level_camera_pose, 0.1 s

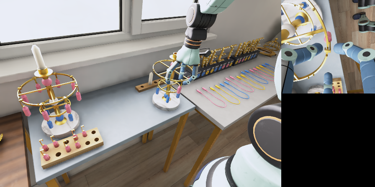R 199 361 568, -3 100 0, -18 -1 -98, 49, tips 0 -19 147, 16 10 146, -51 30 147. Base. Camera 574, 4 62 78, 100 -7 0
R550590392497600500482499402049t500500500i500500500m500500500 B500500500

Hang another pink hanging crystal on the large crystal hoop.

R550589392497600500482499402049t500499500
